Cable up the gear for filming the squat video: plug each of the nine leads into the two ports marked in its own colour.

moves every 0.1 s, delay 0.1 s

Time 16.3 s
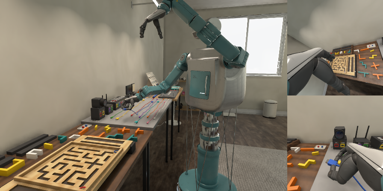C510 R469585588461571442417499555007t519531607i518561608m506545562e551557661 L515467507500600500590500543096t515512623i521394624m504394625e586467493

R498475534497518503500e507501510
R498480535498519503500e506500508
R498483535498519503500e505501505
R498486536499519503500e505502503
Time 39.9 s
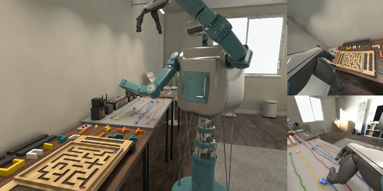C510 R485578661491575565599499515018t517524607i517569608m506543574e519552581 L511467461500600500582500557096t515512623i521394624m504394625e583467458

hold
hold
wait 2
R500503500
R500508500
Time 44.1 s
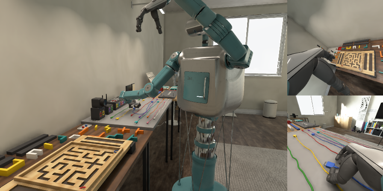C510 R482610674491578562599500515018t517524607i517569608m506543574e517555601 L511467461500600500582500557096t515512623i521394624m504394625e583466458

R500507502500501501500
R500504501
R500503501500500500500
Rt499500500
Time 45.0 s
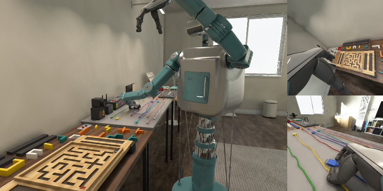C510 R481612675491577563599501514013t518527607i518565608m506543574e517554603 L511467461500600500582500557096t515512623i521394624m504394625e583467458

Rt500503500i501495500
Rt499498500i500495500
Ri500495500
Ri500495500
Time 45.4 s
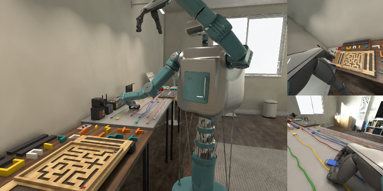C510 R482612675491577563599501514011t518526606i518560608m506543574e517554603 L511467461500600500582500557096t515512623i521394624m504394625e583467458

Ri501495500
Ri501495500
Rt500504499i501496498
Rt500514495i502488492m500500497
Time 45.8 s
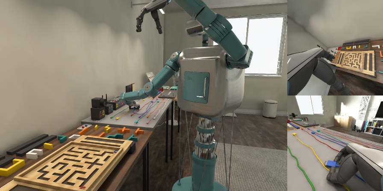C510 R482612675491578562599501514009t518527606i519557608m506543574e517554603 L511467461500600500582500557096t515512623i521394624m504394625e583466458

Rt502522491i504482486
R500501501t502524488i504478484m500500497
R501499501t501523487i503476483m500500497
R500497500t501524485m500500497
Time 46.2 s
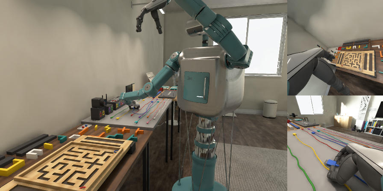C510 R482611675491578562599500514006t520530608i518558609m506543571e517554603 L511467461500600500582500557096t515512623i521394624m504394625e583466458

R500492500i506475482m500500497
R500486500t500521487i505477484m500500497
R501483499t499516490i504480487m500500497
R500485499t499512493i504484491m500500497
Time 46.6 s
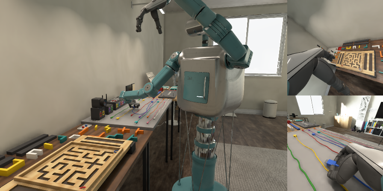C510 R482607675491578562599500514006t520530608i518559610m506544567e517555601 L511467461500600500582500557096t515512623i521394624m504394625e583466458

R500489500t499511493i503484491m500500497
R500494500m500500497
R500497500
Rm500501499
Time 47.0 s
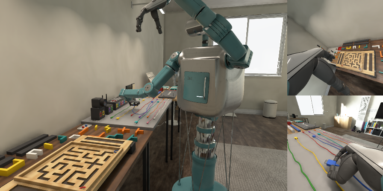C510 R482603675491578562599500514006t519530608i520559611m506544563e517554599 L511467461500600500582500557096t515512623i521394624m504394625e583466458

hold
hold
hold
hold
R499497500501498500500e500499495
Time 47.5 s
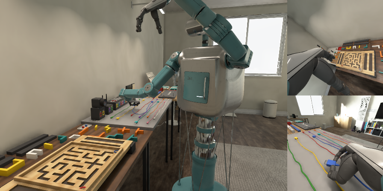C510 R482603675491578562599500514006t519531608i520559611m506545563e517554599 L511467461500600500582500557096t515512623i521394624m504394625e583466458

R498494500501496500500
R497490501501492500500
R496487502501488500500
R495486502502485500500
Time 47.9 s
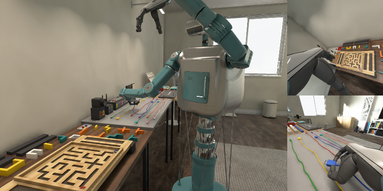C510 R480600675486577562597500523006t519531608i520559611m506545563e520556595 L511467461500600500582500557096t515512623i521394624m504394625e583466458

R493487502502483500500
R493491502502481500500t502511494i501484490
R493493502501481500500
R493496502501482500500t502512493i502483489
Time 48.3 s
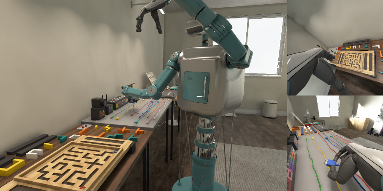C510 R477595676470576558588499547006t519530608i519559611m506545563e527560591 L511467461500600500582500557096t515512623i521394624m504394625e583466458

R493498502500482500500t501511494i503484491
R492500502500481500500
R492501503500481500500i503485491
R492502503500481500500t499512493
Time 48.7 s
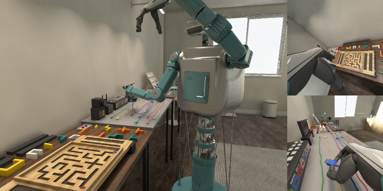C510 R473595677454576546570499571007t521530608i518558610m506545563e533564590 L511467461500600500582500557096t515512623i521394624m504394625e583466458

R492503503500481499500
R491504503500482499500
R489504503500482499500
R487506504500483498500
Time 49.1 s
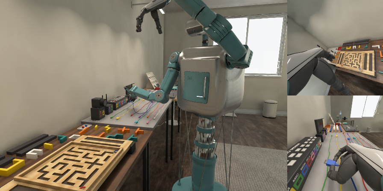C510 R469596677445576534551499586006t520530608i521559611m506545563e539567593 L511467461500600500582500557096t515512623i521394624m504394625e583466458

R485507505500485498500
R484509504499488498500
R484510505499492499500t501511494i501484490
R485510504500496500500
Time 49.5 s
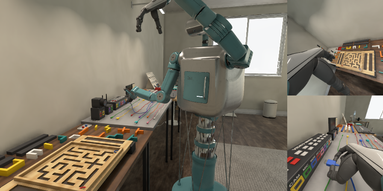C510 R461600679442578521532498595006t520530608i519559610m506545563e539568600 L511467461500600500582500557096t515512623i521394624m504394625e583466458

R488508503
R491506502i503485491
R495504501
R498502501
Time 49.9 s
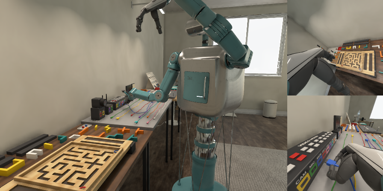C510 R457603680441578521531498595006t521530608i520558610m506545563e537567602 L511467461500600500582500557096t515512623i521394624m504394625e583466458

hold
hold
hold
hold
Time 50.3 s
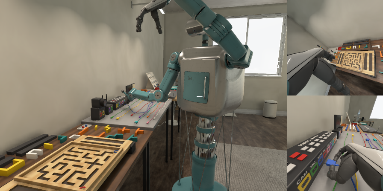C510 R457603680441578521531498595006t521530608i521559610m506545563e537567602 L511467461500600500582500557096t515512623i521394624m504394625e583466458

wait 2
R498500500499500498500
R496500501499499497500
R494499502499499497500
R493500502499500497500
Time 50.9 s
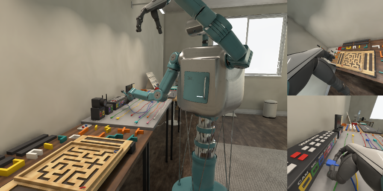C510 R456603681443580520530498595006t521530608i521559610m506545563e535566604 L511467461500600500582500557096t515512623i521394624m504394625e583466458

R493499502499500498500
R494499501
R495500501
R496500501
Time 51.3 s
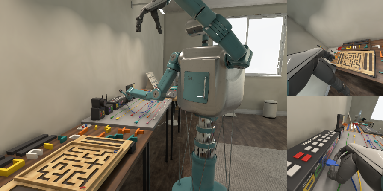C510 R454603681445581519530498595006t521530608i521559610m506545563e532564605 L511467461500600500582500557096t515512623i521394624m504394625e583466458

R496500501t502513493i501483489
R495500501t502515492i501481487
Rt503517490i503479485
R497499501500500500500t502520488i504478484
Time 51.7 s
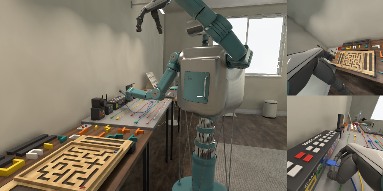C510 R453603681445582519530498595006t520530608i519559610m506545563e531564605 L511467461500600500582500557096t515512623i521394624m504394625e583466458

Rt503522487i505476482
Rt502524485i506475481
hold
hold
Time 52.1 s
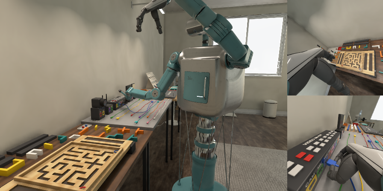C510 R453603681445582518530498596006t521530608i518559610m506545563e531564605 L511467461500600500582500557096t515512623i521394624m504394625e583466458

hold
R496499502
R493498502500502501500t503528481i508472477
R491497503499504502500i508471476
R489497503498504502500
